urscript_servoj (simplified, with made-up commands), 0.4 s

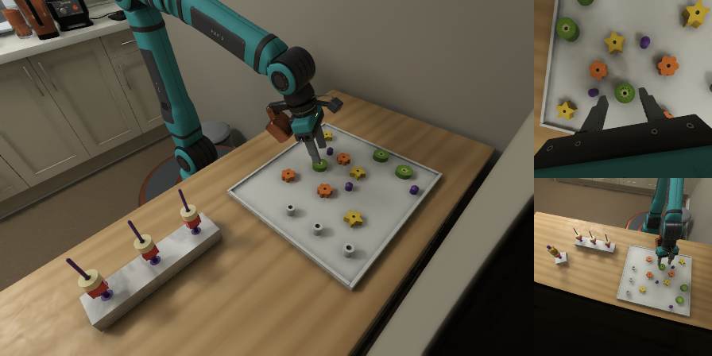R joints -13 -10 119 7 51 160, 590 149 63, 30 17 -94, 50 -87 0, 55. Camera 974 -306 540, -58 42 -70, 63 77 -6
servoj([-0.2344, -0.1740, 2.0824, 0.1276, 0.8984, 2.7912])
rq_move(129)

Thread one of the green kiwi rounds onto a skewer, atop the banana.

servoj([-0.2345, -0.1560, 2.1244, 0.1342, 0.8390, 2.7812])
